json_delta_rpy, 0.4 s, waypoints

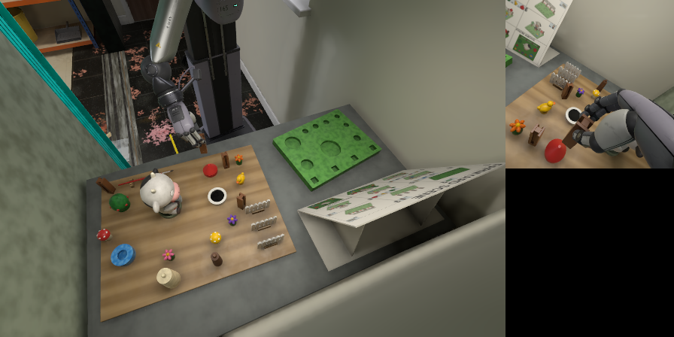R 529 -303 183, 9 31 -95, 96 -29 -1, 15, tips 13 24 104, 19 53 105, 5 52 105, -8 36 47. Base. Camera 976 -389 702, -46 27 -84, 49 87 1

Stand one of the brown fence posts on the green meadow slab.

{"arm": {"position": {"x": 0.4, "y": 0.4, "z": 0.7}, "grip": 0.01, "thumb": {"thumb_x": -0.5, "thumb_y": 12.3, "thumb_z": -3.9}, "index": {"index_x": -0.6, "index_y": -4.5, "index_z": -1.3}, "middle": {"middle_x": -0.2, "middle_y": -7.5, "middle_z": -3.4}, "ring": {"ring_x": 0.0, "ring_y": 0.4, "ring_z": -0.4}}, "base": {"forward": 19.7, "left": -29.8, "turn_left": 11.8}}
